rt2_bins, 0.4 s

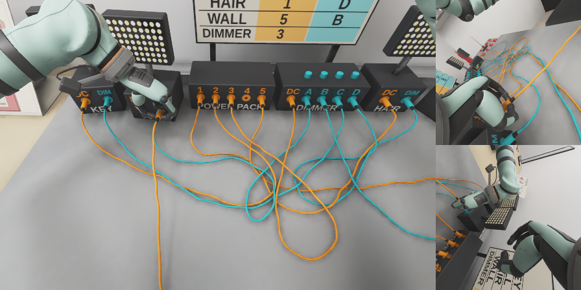R 608 5 1102, 54 -21 -82, 37 93 0, 8, tips 15 24 91, 15 55 91, 5 36 62. L 564 126 881, 0 -1 -100, 11 99 -1, 0, tips 15 -30 89, 16 -47 91, 6 -37 53. Base. Head 0 34. Camera 244 4 1204, 61 0 -79, 0 -100 0

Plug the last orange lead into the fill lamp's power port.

0 128 128 128 128 128 128 228 128 128 128 128 128 128 128 128 128 128 128 128 128 128 128 255 128 128 128 128 128 128 128 128 128 137 179 128 128 128
